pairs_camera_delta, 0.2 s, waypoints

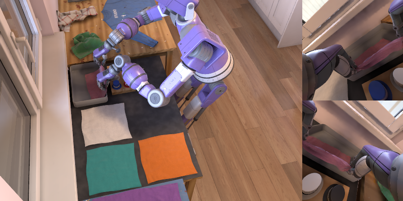R -314 -223 1880, -8 64 76, -97 12 -20, 0, tips 15 33 124, 21 48 125, 4 48 126, -13 47 122. L -275 -86 1768, -8 64 77, 97 -12 20, 0, tips 14 -33 124, 21 -47 125, 4 -49 126, -13 -47 121. Base. Camera 1392, -1 -63 -78

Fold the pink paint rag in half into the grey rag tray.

R: position x=+8 y=+0 z=+3 rotation rx=+0.5 ry=+0.5 rz=-0.3 grip=+1 thumb thumb_x=+6 thumb_y=+44 thumb_z=-24 index index_x=-4 index_y=-26 index_z=-15 middle middle_x=+2 middle_y=-14 middle_z=-8 ring ring_x=+0 ring_y=+0 ring_z=+0 | L: position x=+6 y=+0 z=+3 rotation rx=+0.0 ry=+0.6 rz=-0.5 thumb thumb_x=+7 thumb_y=-44 thumb_z=-23 index index_x=-4 index_y=+25 index_z=-14 middle middle_x=+2 middle_y=+15 middle_z=-9 ring ring_x=+0 ring_y=-1 ring_z=+0 | base forward=+0 left=+0 turn_left=-0.1
